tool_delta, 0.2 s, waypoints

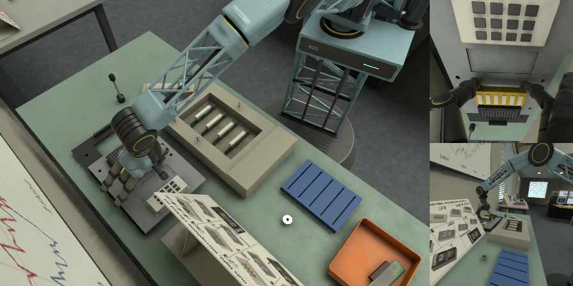R -240 837 452, -15 98 14, -72 0 -70, 86, tips 0 -56 176, 30 123 159, 0 53 178, -30 125 156. Base. Camera 899, -2 84 55, 100 3 0

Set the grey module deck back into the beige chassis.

R500500500500501500482t500509500i500503498m500488500r500500500 B500500500
